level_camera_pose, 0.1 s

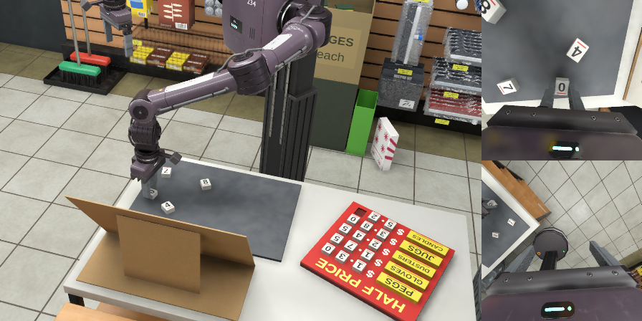R -337 754 1502, 0 100 0, -63 0 77, 110. L -214 1045 1170, 0 100 0, -41 0 -91, 25. Base. Camera 1084, 3 62 78, 100 -5 0
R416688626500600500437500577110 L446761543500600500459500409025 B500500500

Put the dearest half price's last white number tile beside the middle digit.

L449757543500600500456500410015
